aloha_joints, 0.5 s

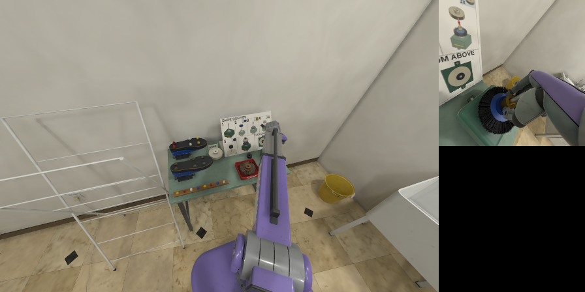R joints 35 87 162 -29 -62 54, 608 -476 165, 0 0 -100, 16 -99 0, 20, tips 15 30 122, 24 64 123, 6 64 123, -8 29 64, -17 31 56. Torso joints 698. Base. Camera 33 143 881, 67 -23 -70, -33 -95 0
[0.611, 1.520, 0.162, -0.509, -1.088, 0.934, 0.21, 0.015, 0.030, 0.122, 0.024, 0.064, 0.123, 0.006, 0.064, 0.123, -0.008, 0.029, 0.064, -0.017, 0.031, 0.056, 0.698, 0.000, 0.000, 0.000]

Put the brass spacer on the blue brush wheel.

[0.612, 1.558, 0.160, -0.499, -1.122, 0.913, 0.26, 0.015, 0.027, 0.122, 0.024, 0.066, 0.123, 0.006, 0.067, 0.123, -0.007, 0.029, 0.063, -0.016, 0.031, 0.056, 0.697, 0.000, 0.000, 0.000]
